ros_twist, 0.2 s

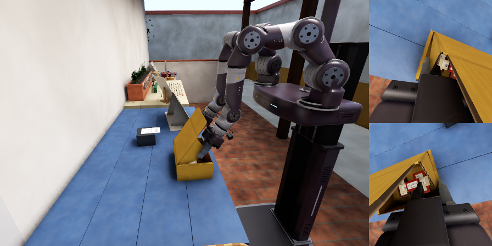R 464 -107 906, 58 1 -82, -12 -99 -10, 40. L 475 101 902, 56 0 -83, 15 -98 10, 6. Base. Camera 608 787 1344, -9 -92 -39, -99 10 -1

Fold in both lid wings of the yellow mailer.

right_twist: {linear: {x: -0.159, y: 0.017, z: 0.103}, angular: {x: -0.51, y: 0.19, z: 0.86}}
right_gripper: {position: 0.040}
left_twist: {linear: {x: 0.000, y: 0.000, z: 0.000}, angular: {x: 0.00, y: 0.00, z: 0.00}}
left_gripper: {position: 0.000}
cmd_vel: {linear: {x: 0.000, y: 0.000}, angular: {z: 0.00}}
